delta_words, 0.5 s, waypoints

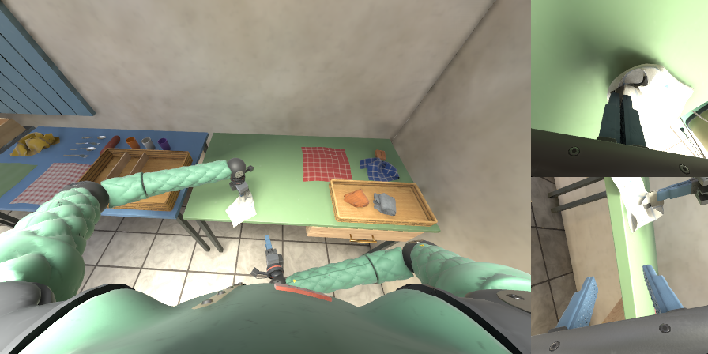R 10 850 264, -21 29 93, -6 -96 29, 56. L -128 798 503, 0 100 0, 55 0 -83, 2. Base. Head 0 52. Camera 1666, 0 79 61, 100 0 0

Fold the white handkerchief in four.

R left 19 down 3 away 2 tipaway 7 tipleft 1 L right 4 down 2 away 24 cw 11 close 2 B500500500 E501500
